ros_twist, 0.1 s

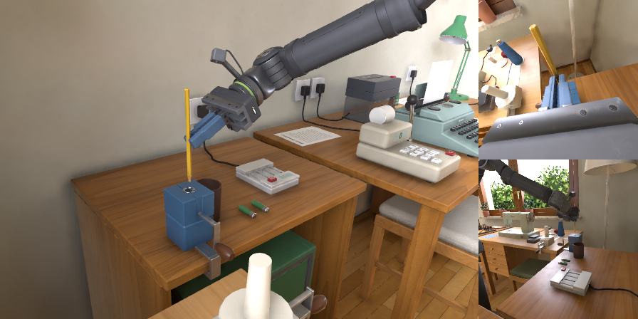R 674 349 956, 2 86 -51, 100 -3 0, 6. Camera 163 694 1169, 69 -62 -38, -65 -76 4

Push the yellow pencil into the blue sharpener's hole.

twist: {linear: {x: 0.000, y: 0.000, z: 0.000}, angular: {x: 0.00, y: 0.00, z: 0.00}}
gripper: {position: 0.000}
